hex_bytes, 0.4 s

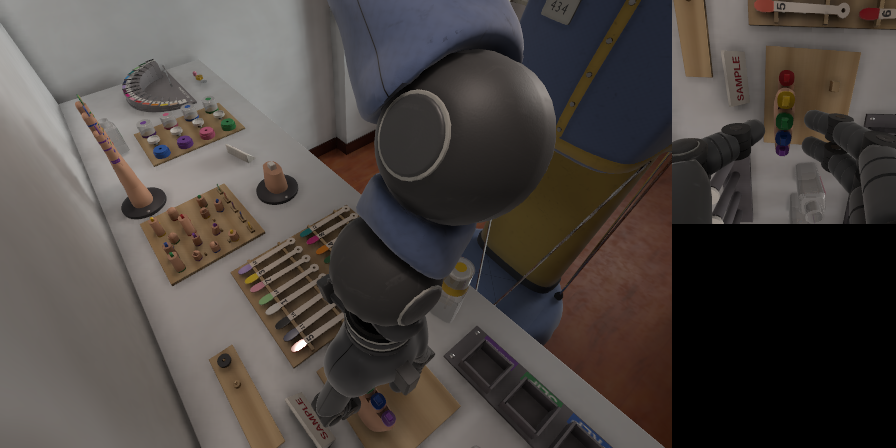R 23 461 133, -1 100 0, 82 1 58, 39, tips 0 -31 176, 15 30 178, -15 31 178. Base. Camera 1365, -4 75 66, 100 5 0

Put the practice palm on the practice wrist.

7FD7FE9E0800800800BD7800800800800800800800800800800800800
